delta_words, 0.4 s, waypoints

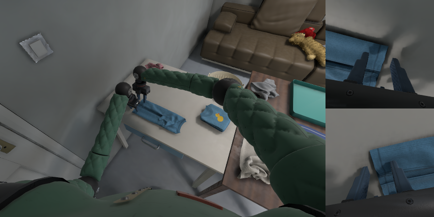R -146 771 643, -6 98 -17, 88 -3 -48, 39. L -189 770 566, 11 98 14, -88 3 48, 41. Base. Head 6 53. Camera 1562, 0 81 59, 100 0 0

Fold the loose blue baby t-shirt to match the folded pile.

R left 1 down 16 tipnear 1 tipright 2 L right 1 down 16 away 1 tipnear 1 tipright 2 B500500500
